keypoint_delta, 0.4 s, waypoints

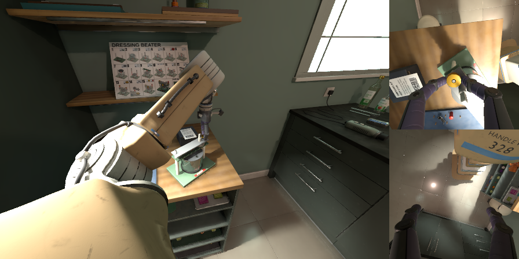R 308 142 -152, 0 100 0, -49 0 87, 126, tips 0 -74 146, 0 74 147. L 48 400 600, 0 100 0, 15 0 -99, 25, tips 0 21 146, 0 -21 146. Base. Head 61 31. Camera 567, 0 52 86, 100 0 0

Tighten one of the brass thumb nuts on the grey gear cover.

R500500500501500500501500500i500500500 L500500500503499495499499507t500503500i500497500 B501500500 E500499
